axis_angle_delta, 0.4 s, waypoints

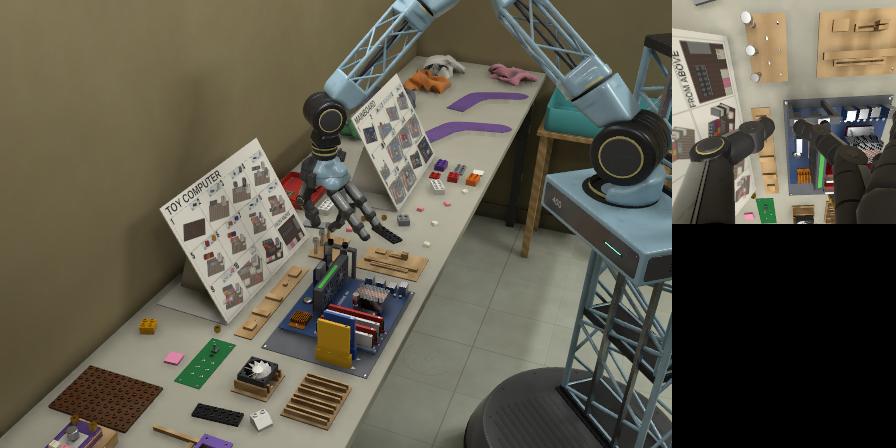R 645 -304 128, 0 0 -100, -69 73 0, 23, tips 0 -24 176, 30 125 157, 0 22 178, -30 125 157. Camera 1098 1171 1015, -27 -82 -50, -95 30 1

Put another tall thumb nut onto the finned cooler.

position: 0.2 -6.6 -4.8; rotation: 0.06 0.02 1.00 5.8; gripper: 2.2; thumb: 0.0 0.0 0.0; index: 0.0 0.0 0.0; middle: 0.0 0.0 0.0; ring: 0.0 0.0 0.0
